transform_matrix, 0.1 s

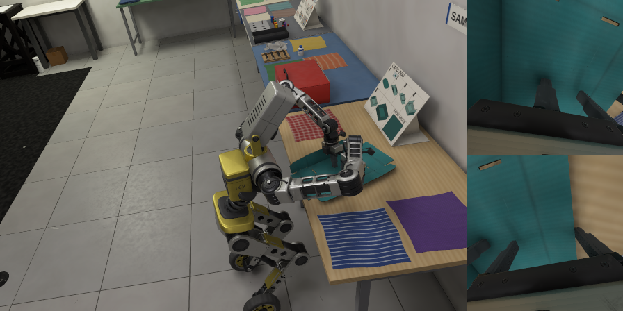R 444 -118 829, 0 3 -100, 20 -98 -3, 110. L 426 17 815, 4 -20 -98, 20 -96 21, 0. Base. Camera -216 -1299 2006, 9 80 -59, 96 -22 -15
right matrix: 0.979 0.203 -0.004 0.444 0.203 -0.979 0.031 -0.118 0.003 -0.031 -1.000 0.829; gripper: 0.110
left matrix: 0.978 0.203 0.044 0.426 0.208 -0.957 -0.204 0.017 0.001 0.208 -0.978 0.815; gripper: 0.000
base: 0.000 0.000 0.000

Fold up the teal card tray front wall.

right matrix: 0.977 0.211 -0.012 0.442 0.212 -0.975 0.066 -0.106 0.003 -0.067 -0.998 0.843
left matrix: 0.978 0.205 0.040 0.426 0.208 -0.956 -0.207 0.016 -0.004 0.211 -0.977 0.805
